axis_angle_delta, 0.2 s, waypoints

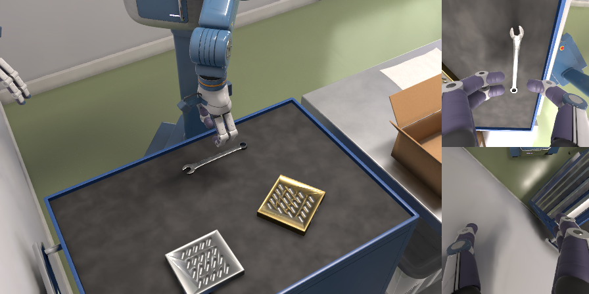R 663 -225 158, 1 0 -100, 0 100 0, 126, tips 0 -75 146, 12 74 147, -12 74 147. L 602 283 83, 0 0 -100, -71 -71 0, 33, tips 0 26 130, 12 -24 130, -12 -24 130. Camera 1349 522 839, -67 -20 -71, -27 96 -2

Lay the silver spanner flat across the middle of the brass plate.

right position: 0.0 0.0 0.0; rotation: 0.05 1.00 0.00 0.1
left position: 0.0 0.0 -2.5; gripper: 2.7; thumb: 0.0 -0.5 -0.2; index: 0.0 0.4 -0.1; middle: 0.0 0.4 -0.1
